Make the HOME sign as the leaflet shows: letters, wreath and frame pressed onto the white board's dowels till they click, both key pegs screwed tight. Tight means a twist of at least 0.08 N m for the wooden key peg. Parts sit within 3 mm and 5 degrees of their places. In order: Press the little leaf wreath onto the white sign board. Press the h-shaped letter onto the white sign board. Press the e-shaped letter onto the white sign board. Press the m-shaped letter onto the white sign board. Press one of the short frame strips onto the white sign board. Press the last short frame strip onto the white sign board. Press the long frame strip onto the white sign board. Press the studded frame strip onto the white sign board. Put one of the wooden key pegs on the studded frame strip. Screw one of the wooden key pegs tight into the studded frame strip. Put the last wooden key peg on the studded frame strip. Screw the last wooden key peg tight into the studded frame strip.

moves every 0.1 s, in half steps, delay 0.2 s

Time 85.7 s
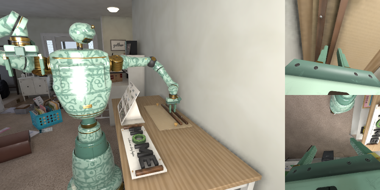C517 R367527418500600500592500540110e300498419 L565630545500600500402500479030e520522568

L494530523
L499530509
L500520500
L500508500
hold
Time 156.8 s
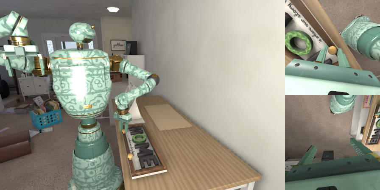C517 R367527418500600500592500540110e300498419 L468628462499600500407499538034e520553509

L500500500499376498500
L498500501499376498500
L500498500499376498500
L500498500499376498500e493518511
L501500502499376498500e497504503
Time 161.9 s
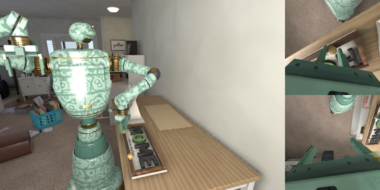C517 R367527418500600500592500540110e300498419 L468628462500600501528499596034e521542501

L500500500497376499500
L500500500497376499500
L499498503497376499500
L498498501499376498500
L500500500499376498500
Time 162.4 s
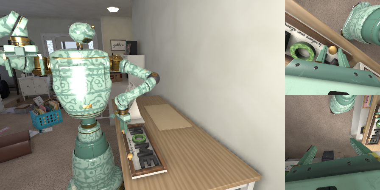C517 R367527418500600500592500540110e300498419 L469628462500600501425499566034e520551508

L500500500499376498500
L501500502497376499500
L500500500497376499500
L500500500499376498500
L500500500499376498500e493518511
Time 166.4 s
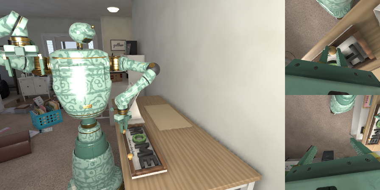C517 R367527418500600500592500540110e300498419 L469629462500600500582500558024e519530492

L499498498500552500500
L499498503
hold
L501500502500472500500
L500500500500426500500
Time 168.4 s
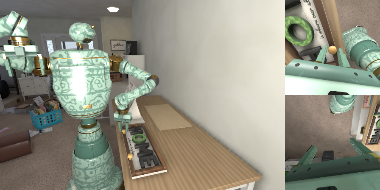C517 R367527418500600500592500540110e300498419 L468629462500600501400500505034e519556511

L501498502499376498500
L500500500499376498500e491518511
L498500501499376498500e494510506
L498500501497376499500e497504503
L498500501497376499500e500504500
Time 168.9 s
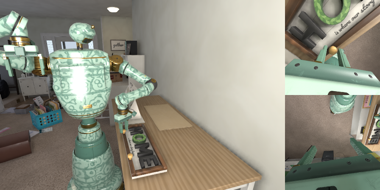C517 R367527418500600500592500540110e300497419 L469628462500600500452500412034e517562515

L500500500500402500500e501500497
L500498500500448500500
hold
hold
L500500500
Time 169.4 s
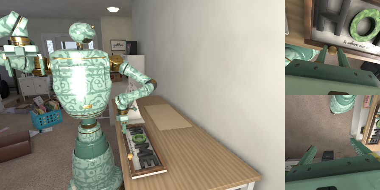C517 R367527418500600500592500540110e300498419 L468628462500600500529500404034e517562515

L500500500500502500482
hold
L500500500500500500500
hold
L500500500500518500500
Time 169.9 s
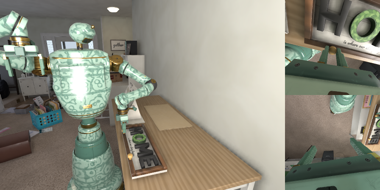C517 R367527418500600500592500540110e300498419 L468628462500600500528500404024e517562515

L500500500500548500500
L500500500500566500500
L500500500500568500500
L500498500500560500500
L500498500500554500500
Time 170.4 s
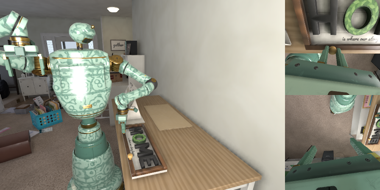C517 R367527418500600500592500540110e300498419 L468629462500600500490500401025e518559513

L500498500501538502500
L501498502500518500500
L501498502500504500490
hold
hold
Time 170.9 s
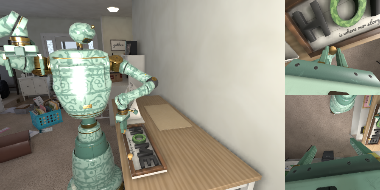C517 R367527418500600500592500540110e300498419 L468629462500600500463500407024e519557512

hold
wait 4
L500500500502514499500
L500500500502524499500
L498498501502520499500
L499498503500510500500
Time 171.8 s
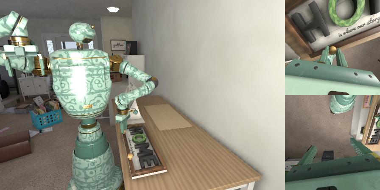C517 R367527418500600500592500540110e300498419 L469629462500600500456500410024e519557512

hold
hold
L498500501500502500520
hold
hold
L501498502
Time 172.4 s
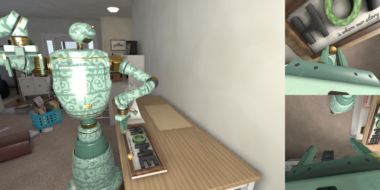C517 R367527418500600500592500540110e300498419 L468629462500600500453500412041e519557512

L501496502
L500486500
L500472500
L500446500
L500424500
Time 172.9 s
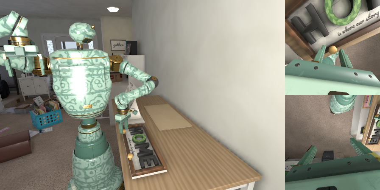C517 R367527418500600500592500540110e300498419 L468627462500600500452500412044e520555512

L500418500
L500426500
L500448500
L500468500
L498484501
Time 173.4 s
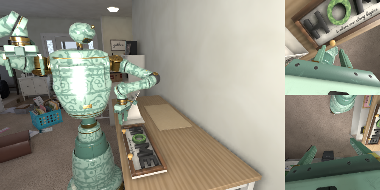C517 R367527418500600500592500540110e300498419 L469609462500600499452500412044e523547511

hold
hold
hold
hold
hold
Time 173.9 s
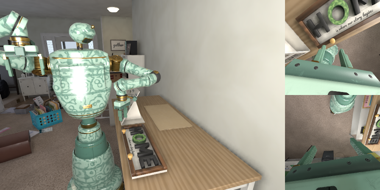C517 R367527418500600500592500540110e300498419 L468606462500600500452500412044e523546510

hold
hold
hold
hold
hold
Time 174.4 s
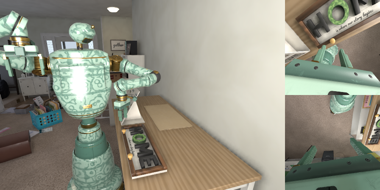C517 R367527418500600500592500540110e300498419 L468606462500600500452500412044e523546510

done
